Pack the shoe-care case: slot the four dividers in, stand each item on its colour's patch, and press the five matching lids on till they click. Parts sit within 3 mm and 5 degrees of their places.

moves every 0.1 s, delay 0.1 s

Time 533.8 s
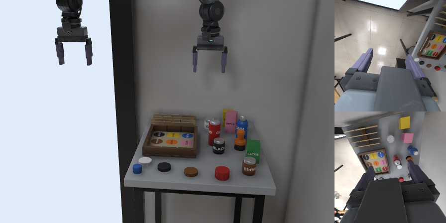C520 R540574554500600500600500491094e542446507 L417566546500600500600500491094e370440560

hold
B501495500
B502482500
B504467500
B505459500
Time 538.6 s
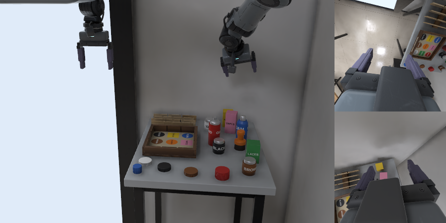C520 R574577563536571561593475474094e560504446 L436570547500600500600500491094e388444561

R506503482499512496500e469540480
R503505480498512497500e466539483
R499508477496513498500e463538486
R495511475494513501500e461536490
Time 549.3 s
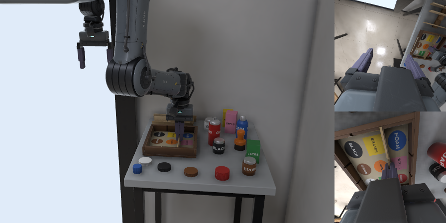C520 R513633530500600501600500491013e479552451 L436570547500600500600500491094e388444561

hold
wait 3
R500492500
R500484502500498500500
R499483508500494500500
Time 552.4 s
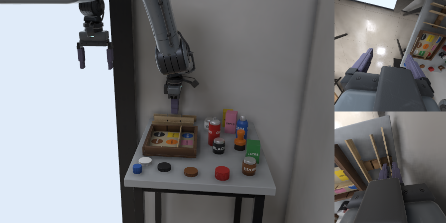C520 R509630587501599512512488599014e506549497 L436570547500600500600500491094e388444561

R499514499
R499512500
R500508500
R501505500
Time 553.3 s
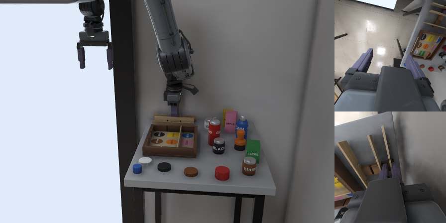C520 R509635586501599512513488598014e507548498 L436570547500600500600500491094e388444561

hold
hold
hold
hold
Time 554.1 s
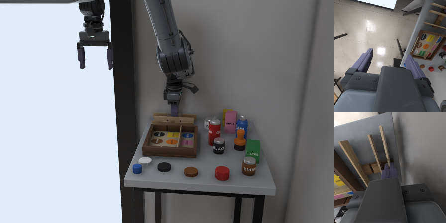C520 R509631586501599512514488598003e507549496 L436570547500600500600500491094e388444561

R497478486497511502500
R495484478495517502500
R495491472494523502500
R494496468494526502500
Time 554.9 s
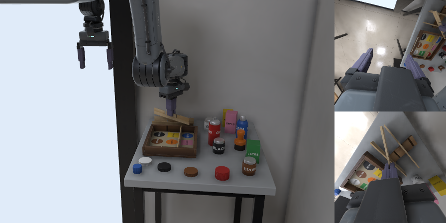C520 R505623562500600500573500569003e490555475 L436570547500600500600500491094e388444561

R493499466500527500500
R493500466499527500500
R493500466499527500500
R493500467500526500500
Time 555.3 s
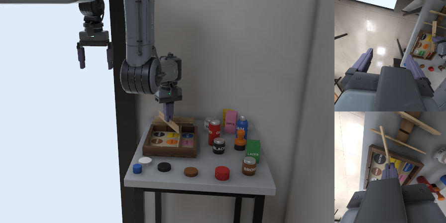C520 R502622546500600500595500532003e485554459 L436570547500600500600500491094e388444561

R494500468500525500500
R495501472500522500500
R496503478500518500500
R497506485500513500500
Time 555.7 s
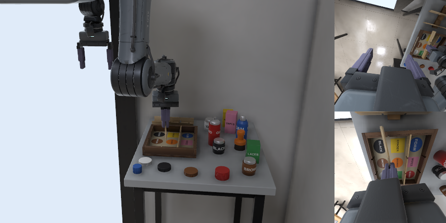C520 R500623534500600500600500499003e482551447 L436570547500600500600500491094e388444561

R498508490500508500500
R499506495
hold
R501500500500500500500
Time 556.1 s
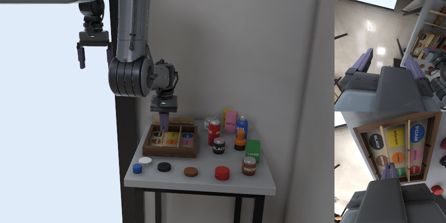C520 R499625531500600500600500491003e482550444 L436570547500600500600500491094e388444561

hold
R500500500
hold
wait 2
R499499501498500500500
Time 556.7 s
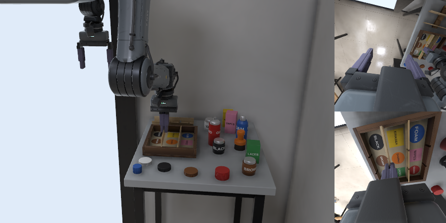C520 R499625531500600500600500491003e481550445 L436570547500600500600500491094e388444561

R499499501495500500500
R500502502
R500504501
R499504501
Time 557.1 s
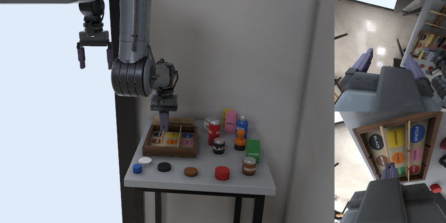C520 R499626532500600496600500491003e483551447 L436570547500600500600500491094e388444561

R500502502
R500503502501500501500
R500505501502500500500
R500509500502500500500
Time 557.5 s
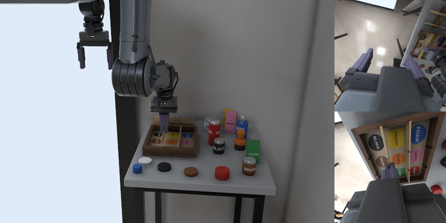C520 R499627532499600497600500491003e483551447 L436570547500600500600500491094e388444561

R500511499502500500500
R499511500
R500510499
R500506500
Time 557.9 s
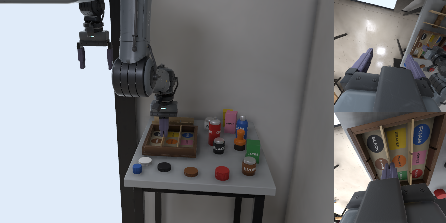C520 R499632532500600499600500491003e483551447 L436570547500600500600500491094e388444561

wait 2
R500499500
R500494500
R500486500
R500481500
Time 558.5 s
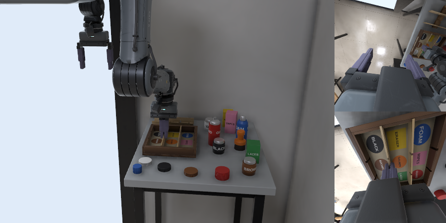C520 R499630532500600499600500491003e483551447 L436570547500600500600500491094e388444561

R500482499
R500485499
R500489500
R500493500
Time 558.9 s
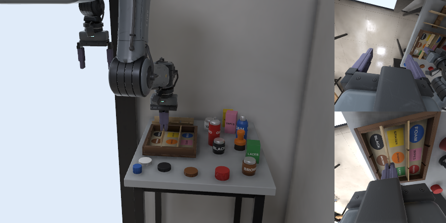C520 R499623532500600499600500491003e481550445 L436570547500600500600500491094e388444561

R500496500
hold
hold
hold
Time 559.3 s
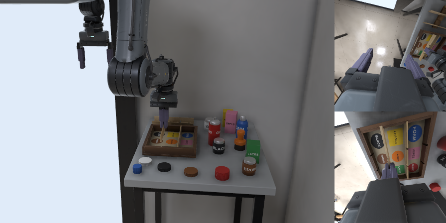C520 R499621532500600499600500491003e481550445 L436570547500600500600500491094e388444561

hold
R501503500
R501505500
R501506500
R501505500
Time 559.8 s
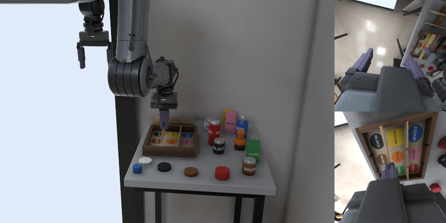C520 R499623532500600499600500491003e481550445 L436570547500600500600500491094e388444561

R500503500
hold
hold
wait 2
R500502500501499500500
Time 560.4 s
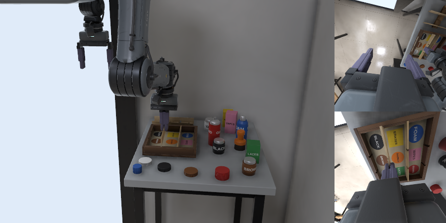C520 R499624532500600499600500491003e481551446 L436570547500600500600500491094e388444561

R499504501502499500500
R499505501502500500500
R500504501
R500503499
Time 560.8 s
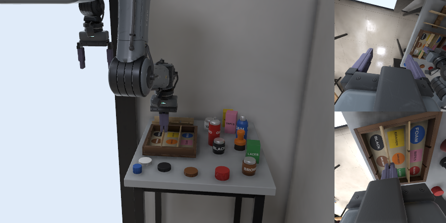C520 R499626532500600501600500492003e481550445 L436570547500600500600500491094e388444561

R500502498
R500503498499500500500
R500506500498500500500
R500509500498500500500
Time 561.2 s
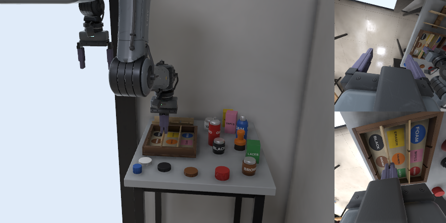C520 R499628532500600499600500491003e482551446 L436570547500600500600500491094e388444561

R500511501
R500512500499500501500
R500510500
hold
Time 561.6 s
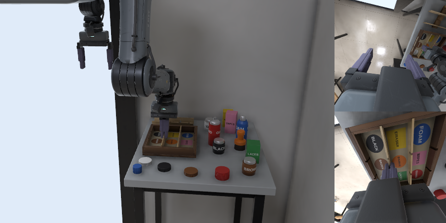C520 R499632532499600498600501491003e482551448 L436570547500600500600500491094e388444561

R500503500
hold
hold
R500503500500500499511
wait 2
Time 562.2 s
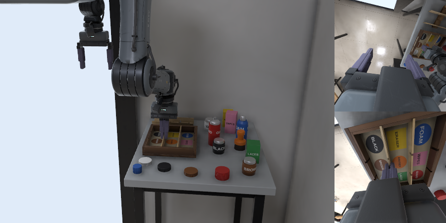C520 R499632532500600498600500491003e483551447 L436570547500600500600500491094e388444561

hold
hold
hold
R500499500
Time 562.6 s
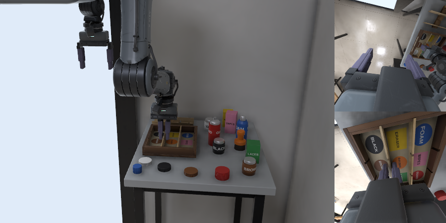C520 R499633532500600498600500491014e484551448 L436570547500600500600500491094e388444561

hold
hold
hold
R500493501500501500500
R500486502500503500503
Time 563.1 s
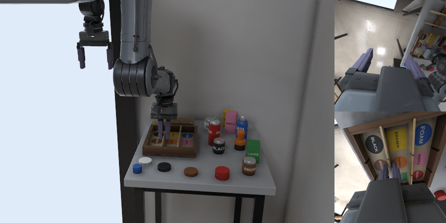C520 R499631532500600498600500491014e483551447 L436570547500600500600500491094e388444561

R501485506500508500500
R502488511500514500500
R504492517501521500500
R504497519501525500503
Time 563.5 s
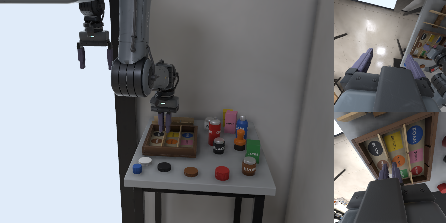C520 R500626536499600499595500470014e481552450 L436570547500600500600500491094e388444561

R504499520500527499503
R505499521500528499503
R506498521501528500503
R504499520501527500500
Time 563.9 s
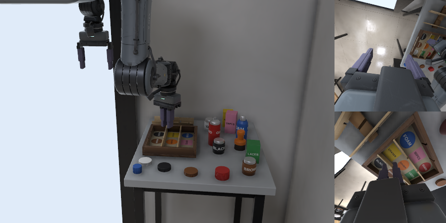C520 R502626546500600500575500433017e482554459 L436570547500600500600500491094e388444561

R504499520500527500500
R505498520500528500500
R505498521500528500500
R505499521500527499500
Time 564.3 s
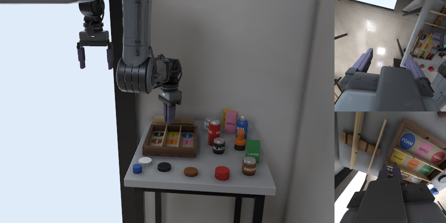C520 R504625556500600500535500406017e482555469 L436570547500600500600500491094e388444561

R505499521500527499500
R505500519500526500500
R503501517500522500500
R503503513500518500500
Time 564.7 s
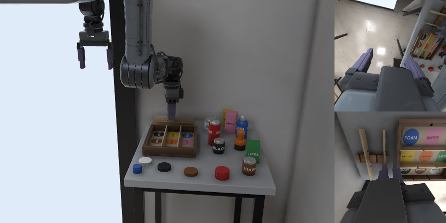C520 R506625563500600500502500400017e483554479 L436570547500600500600500491094e388444561

R502506509500513500500
R501507506500508500500
R500504503
R500501500500501500500
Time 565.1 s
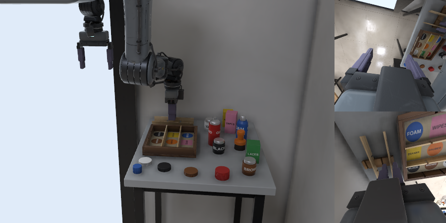C520 R506627566500600500488500401017e482554484 L436570547500600500600500491094e388444561

hold
R500500500
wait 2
R501507500
R501514499
